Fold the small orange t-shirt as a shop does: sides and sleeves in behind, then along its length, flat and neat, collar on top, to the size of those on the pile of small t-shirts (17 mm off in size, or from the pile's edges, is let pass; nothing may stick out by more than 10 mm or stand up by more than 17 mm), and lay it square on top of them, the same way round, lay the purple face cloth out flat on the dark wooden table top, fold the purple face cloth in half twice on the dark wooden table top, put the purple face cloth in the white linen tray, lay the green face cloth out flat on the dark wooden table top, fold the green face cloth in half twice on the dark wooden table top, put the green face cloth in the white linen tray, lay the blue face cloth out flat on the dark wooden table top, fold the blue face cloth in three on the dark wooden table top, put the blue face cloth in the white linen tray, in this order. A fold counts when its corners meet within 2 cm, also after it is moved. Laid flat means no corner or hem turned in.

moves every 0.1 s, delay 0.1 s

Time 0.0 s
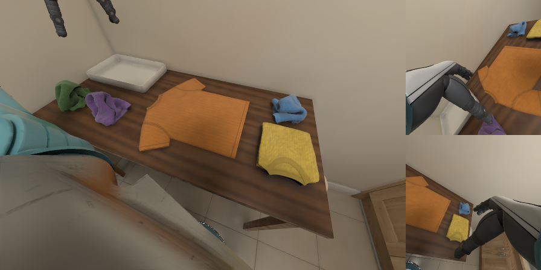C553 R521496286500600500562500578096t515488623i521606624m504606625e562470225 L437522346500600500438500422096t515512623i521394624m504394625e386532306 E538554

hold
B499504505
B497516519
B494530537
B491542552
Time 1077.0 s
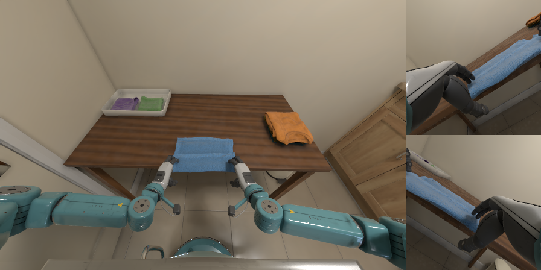C548 R531634315480582553501446584071t515504624i521590626m504590625e609591249 L471634317521582553500554416071t515496624i521410625m504411626e393584267 E500549

R500505504518500500500t500502500i500497500 L500505504518500500500t500496500i500503500m500502499
R499504504518500500500t500505500i500498500m500497500 L500504505518500500500t500491500i500507500m500504499
R500504504518500500500t500499500i500499500 L500504504518500500500t500498500i500503500m500504500e512512500
R500503506517500500500t500503500 L500504505517500500500t500494500i500504500e513510502
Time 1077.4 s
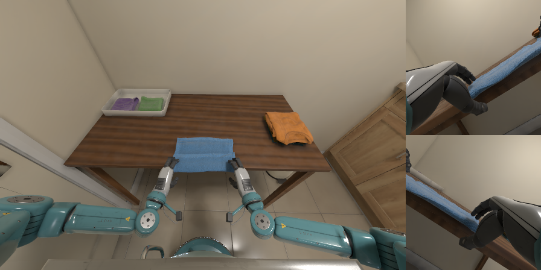C548 R531635317480566572501426568062t515510624i521587626m504587625e605595246 L471635319521566572500574432059t515489624i521416625m504414625e397589265 E500549

R500502511511500500500t500509500i500494500m500497500 L501502511511500500500t500502500i500499500m500502500
R499500514t500503500i500496500m500495500 L501500514t500498500i500503500m500503500
R500496510i500496500m500495500 L500496511i500502500m500501500
R500492503t500503500m500498500 L500493503t500492500i500506500m500502500
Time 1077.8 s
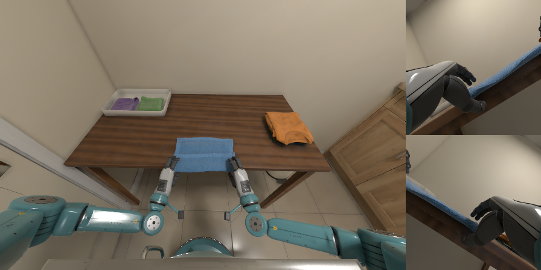C548 R531636322480556580501418557053t515515624i521582626m504583625e602597248 L472635324521556580500582443055t515488624i521418625m504417625e400590266 E500549

R500491499t500511499i500494499m500497499 L499491498t500496500i500504500m500504500
R500493497t500503500i500496500m500495500 L499492497t500496500i500505500m500508500
R500497497t500503500i500495500m500495500 L500496497t500497500i500505500m500505500
R500499497t500502500i500495500m500494500 Lt500497500i500505500m500506500
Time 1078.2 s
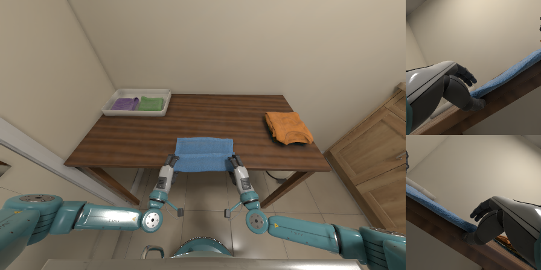C548 R531632322480556580501418558042t515520624i521577625m504578625e603596247 L471632323521556580500582442044t515483624i521424625m504423625e398589266 E500549

R500501497t500503500i500495500m500495500 L500501497t500496500i500505500m500505500
R500502497t500505500i500493500m500493500 L500502497t500494500i500505500m500507500
R500503498t500503500i500495500 L500503497t500494500i500505500
R500502498t500505500i500493500m500494500 L500503497t500494500i500505500m500507500
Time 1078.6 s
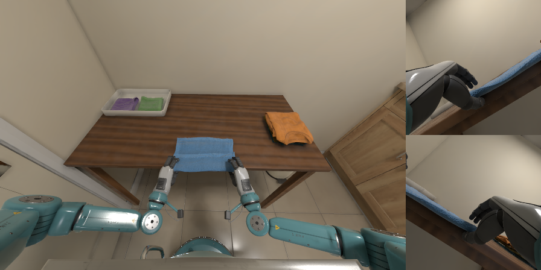C548 R531633320480556580501418558031t515524624i521570625m504571625e603596247 L471633322521556580500582442032t515477624i521430625m504430625e398590266 E500549

R500502497m500495500 L500503497i500505500
R500502497t500506500i500493500m500493500 L500502498t500494500i500507500m500507500
R501503498t500509500 L501502498t500490500i500505500
R500503498t500504500i500495500m500495500 L501503498t500496500i500505500m500505500
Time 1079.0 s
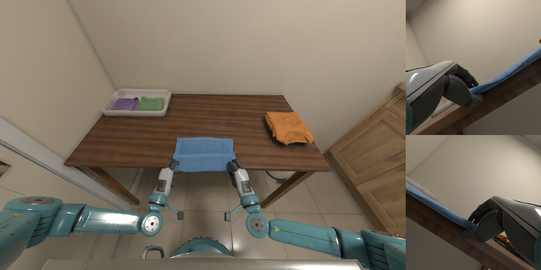C548 R531634319480556580501418558019t515529624i521563626m504563625e603596246 L471634321521556580500582442019t515471625i521437625m504437625e399590265 E500549

R500502498t500504500i500495500m500495500 L500503498t500495500i500505500m500505500
R500502498t500504500i500494500m500495500 Lt500495500i500505500m500505500
Ri500494500m500494500 L500501499i500506500m500506500
Rt500505500i500493500m500494500 Lt500494500i500506500m500506500
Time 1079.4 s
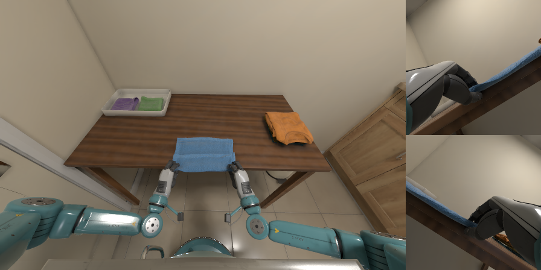C548 R531635319480556580501418558009t515534625i521557626m504559626e603597246 L472634321521556580500582442008t515464625i521443626m504441626e399591265 E500549

Rt500506500i500492499m500493499 Lt500494500i500507500m500508499
Rt500507499i500491497m500497498 Lt500492499i500509498m500502498
Rt500510497i499490497m501493497 Lt500493498i500506498m500505497
Rt501519494i498485495m501490496 Lt501485495i499511496m500508496
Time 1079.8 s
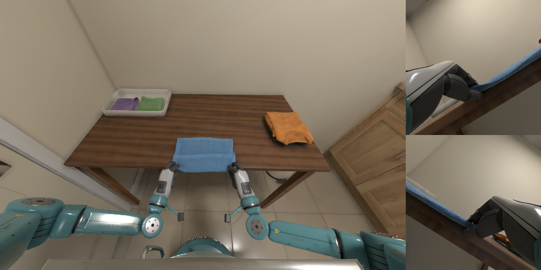C548 R531634319480556580501418557007t515534626i522554627m504558627e603597246 L472634321521556580500582443005t515463626i522445627m504442627e399591265 E500549

Rt502525490i498481492m501488495 Lt501478492i498515494m501511496
Lt502475490i498518493m501512495
hold
R500502500
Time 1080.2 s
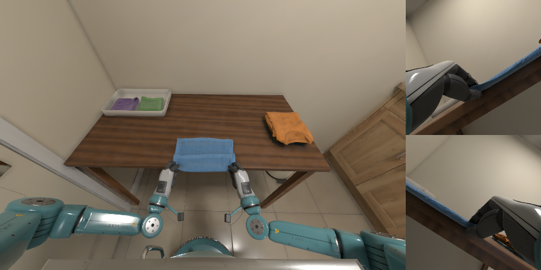C548 R531634319480556581501418557004t513536625i517554626m504556626e603597246 L472634321521556580500582443002t516462625i522445627m504444626e399591265 E500549

hold
hold
R500497501496500500500 L499497501496500500500
R500491503493500500500e508492505 L499491503493501500500
R501485505489499500500 L500485505489501500500
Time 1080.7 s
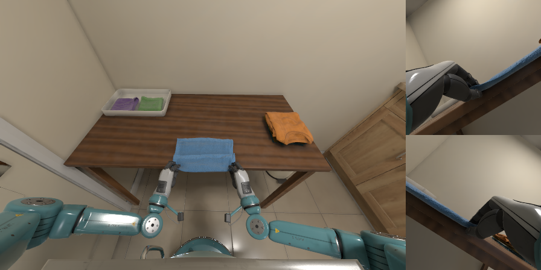C548 R531633319480558579501420560003t512536625i517554626m504555626e604595246 L472633321521559578500580440001t516462625i524446627m504445626e397589265 E500549

R500480507486499500500i503482493 L500480507486500500500
R500479508485500500500 L500479507484500500500e487480510
R500480508484500500500 L500480508484500500500e489479512
R500482508484500500500 L500482509485501500500e491480512
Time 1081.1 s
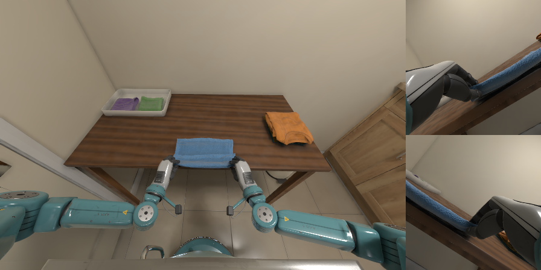C548 R531626321480573566501433574003t512535625i517553626m505554626e609590250 L472626323521573565499567425001t516462625i524446627m504446626e392581269 E500549

R500483508485500500500 L500483509485500500500
R500485509485500500500 L500485509484500500500
R500486510484500500500 L499486510484500500500
R500489510484499500500 L499488510485500500500
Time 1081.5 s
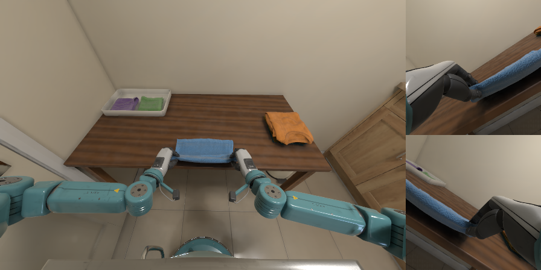C548 R531620324479584551501448586003t512535625i517553626m505553626e610586255 L472620326521584549499551414001t516462625i524446627m504446626e390576272 E500549

R500491510484500500500 L500490510485500500500
R500491511484500500500 L500492511484500500500
R500492512484500500500e497484523 L500493512484500500500e502478515
R500493512484500500500 L500493513484500500500
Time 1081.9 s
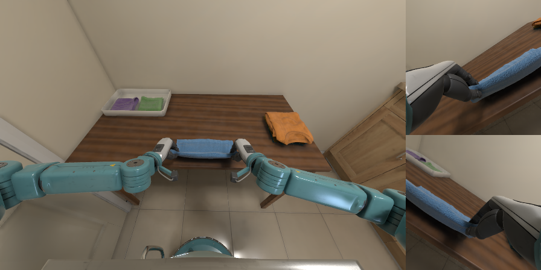C548 R531616328479594528501472596003t512535625i517553626m505553625e610579266 L472616330521594527499528404001t516462626i524446627m504446626e390566279 E500549

R500494513484500500500 L500493513484500500500
R500495514484500500500 L500494513484500500500
R500495514485500500500 L499496513485500500500
R500497511487500500500 L500498511487500500500
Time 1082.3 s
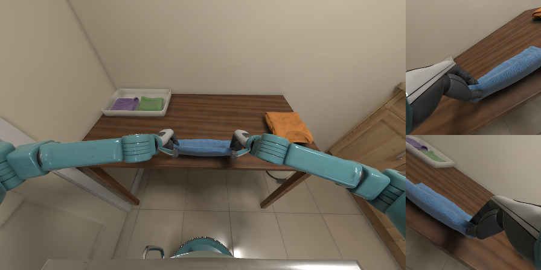C548 R531614333479598506501494600003t512534625i517552626m505553625e607574274 L472613335521598505499506400001t516462626i524447627m504446626e392559284 E500549

R500498508491500500500 L500498508491500500500
R500499504495500500500 L500499504495500500500
hold
hold
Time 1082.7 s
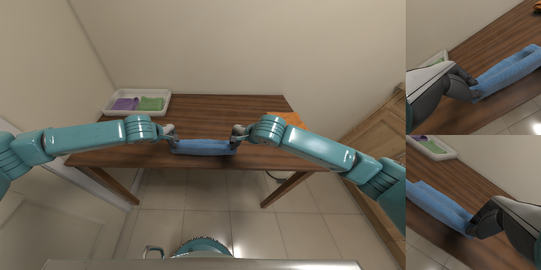C548 R531613335479598495501506600003t512534625i517552626m505553625e605572277 L472613337521598494499494400001t516462626i524447626m504446626e393557286 E500549

hold
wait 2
R501501504498500500500 L500501504497500500500
R501502508495500500500 L501502508495500500500
R502503513491500500500 L501503513492500500500
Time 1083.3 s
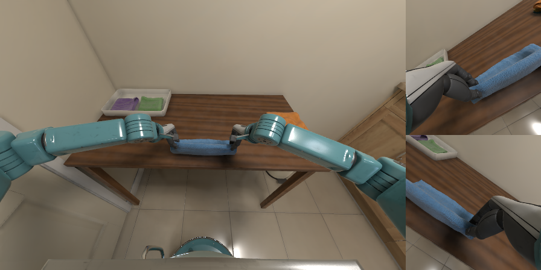C548 R531613336479597493501507600003t512534625i517552626m505553625e604572278 L472613338521597492499492400001t516462626i524447626m504446626e395557288 E500549

R502505515489500499500 L501505516489500500500
R502505517488500500500 L501505518488500500500
R501506517488500500500 L500505518488500500500
R501506517489500500500 L500506517489500501500
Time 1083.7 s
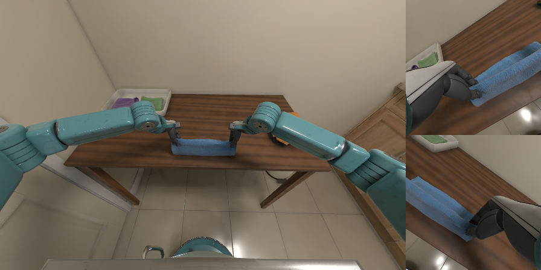C548 R532615342479595477501523597003t512534625i517552626m505552625e599570284 L472615344521595477499477403001t516462626i524447626m504446626e401556292 E500549

R500506517490500500500 L500507516490500501500
R500507517490500500500 L500507516490500500500e520498511
R500508516490500500500 L499508516490500500500e521498511
R500509515491500500500 L499509516491500500500
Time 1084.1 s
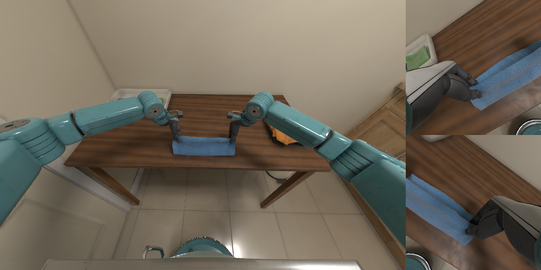C548 R532618348479590463500538592003t512534625i517552626m505552625e590569290 L472618350520590463499462408001t516463626i524447626m504447626e409555297 E500549

R500510514491500499500 L500510515491500500500
R500511514492500499500 L500511514492500500500
R500511513493500500500 L500512513492500500500
R501510510494500500500 L499510510494500500500
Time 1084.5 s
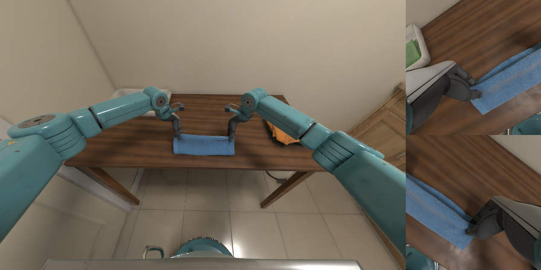C548 R532622354479585451500550587003t512534625i517552626m505552625e580567295 L473622356520585451499450413001t516463626i524447626m504447626e421557300 E500549

R501507507496500500500 L500507507496500500500
R500504504
hold
hold
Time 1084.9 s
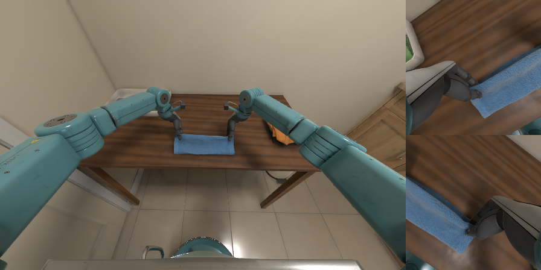C548 R532624356479582447500554584003t512534625i517552626m505552625e576566296 L473624358520582446499446416001t516463626i524447626m504447626e426558301 E500549

hold
L500501501
R501501500499501500500
R501502501 L500502501499500500500
R500504502498500500500 L500504501498500500500
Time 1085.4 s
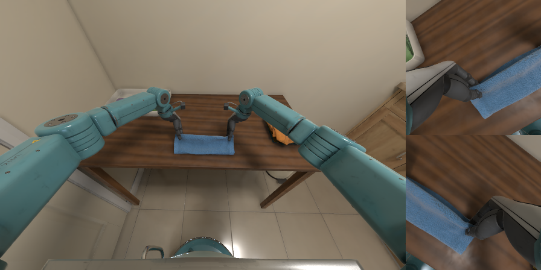C548 R532624356479582447501554584003t512534625i517552626m505552625e576566296 L473624358520582447499446416001t516463626i524447626m504447626e426558301 E500549

R500505503498500500500 L500506501498500500500
R501507504497500499500 L500507502498499500500
R501507504497500499500 L500507502497500501500
R500506503 L500507502
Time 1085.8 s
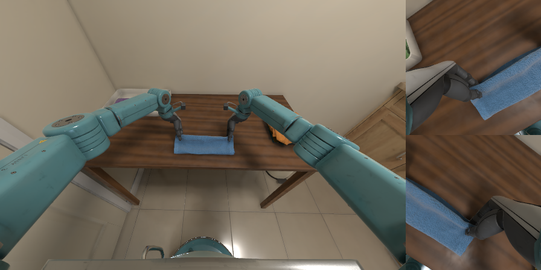C548 R533627357479580444501557582003t512534625i517552626m505552625e570565298 L473627359521580444499443418001t516463626i524447626m504447626e432559302 E500549

R501504502499500500500 L501505502498500500500
R501503501499500500500 L500503501
hold
hold
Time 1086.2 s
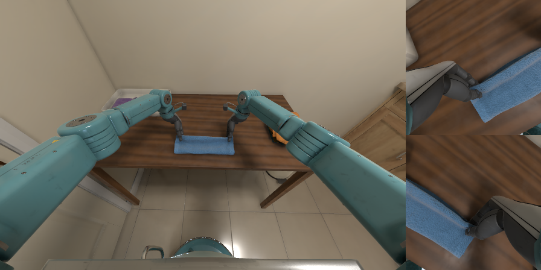C548 R533628358479579443501559581003t512534625i517551626m505552625e568564298 L473628359520579442500441419001t516463626i524447626m504447626e435559302 E500549

hold
hold
R501499499t505524492i503485495m500495498 L500499498t501477491i496514494m500507497
R501498497t504516495i503492497m500498499 L500498497t500485495i497508496m500504498
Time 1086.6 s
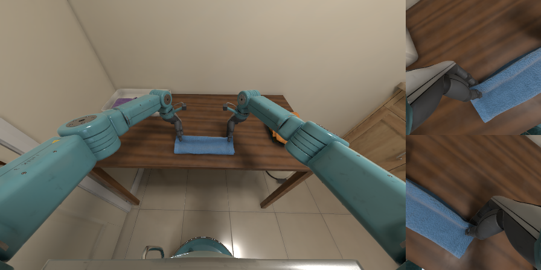C548 R533628358479579443501559581003t513534625i519552626m505552625e568564298 L473628359520579442500441419001t515463626i523447626m504447626e435559302 E500549

R500498496t502503498i502508500m500507500 L500498496501500500500t500499498i498495499m500496499
R500497496502500501500t502505499i500505500m500503500 L500497496502500500500t500498499i499500499m501499500
R500497497504500501500t502499499i500513500m500508500 L499497496504500500500t500504499i499495499m501494500
R500497497504500500500t501500499i500506498m499504500 L500497497505500500500t500502499i500498499m501497500
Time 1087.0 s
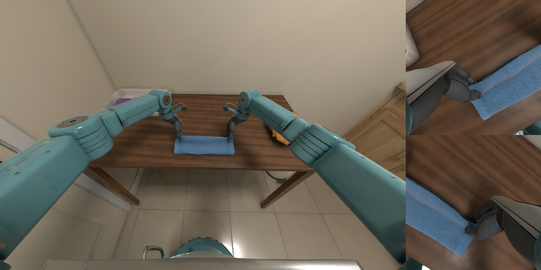C548 R533627357478581445501556583008t515535625i521559626m504558625e573566297 L473627357520581445500444417006t515464625i521443626m504443626e428559301 E500549

R500498499505500500500t501494499i500509498m499508500 L500498499505500500500t500508499i500492499m500491499
R500498501507500500500t500497500i500501499m500502500 L500498502506500500500t500503500i500497500m500498500
R500499503508500500500t500493501i500505501m500506501e514501496 L500498504508500500500t500506500i500494500m500494500
R500499505509500500500t500489501i500508501m500510500 L500499505509500500500t500509500i500491500m500491500
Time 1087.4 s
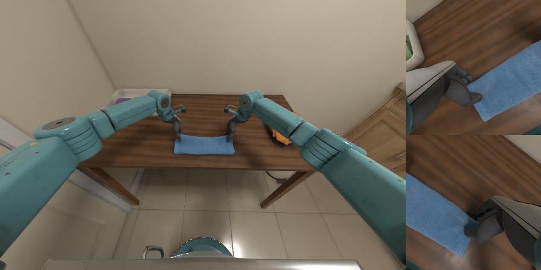C548 R533627357479586453501549587019t515530624i521565625m504564625e578568295 L473627358520586453500452412017t515469624i521437625m504437625e422559300 E500549

R500499508509500500500t500488500i500510500m500511500 L500500507510500500500t500512500i500488500m500488500
R500501509510500500500i500507500 L500501508510500500500
R500501509511500500500 L500501509511500500500
R500500508511500501500 L500500509511500500500e491498498
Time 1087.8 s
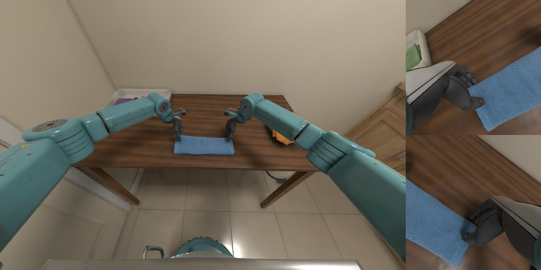C548 R533627360479591464501537593040t515519624i521574625m504574625e581568294 L473627361520591464500463407039t515480624i521426625m504426625e419560299 E500549

R499497508512500501500 L501497509512500500500
R500495507512500500500 L500494508512500500500
R500489505512500500500 L500489505512500500500
R500482503512500500500 L499482502512500500500
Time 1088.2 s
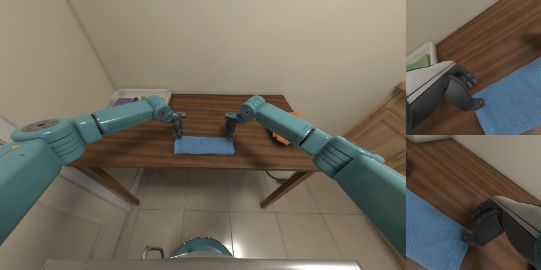C548 R533625365479596482501519598041t515519624i521575625m504575625e587570290 L473625366520596482500482402041t515481624i521425625m504425625e414559298 E500549

R500475500511500500500 L500475500511500500500
R500474497509500500500 L500474498509500500500
R500482498506500500500 L500482498506500500500
hold
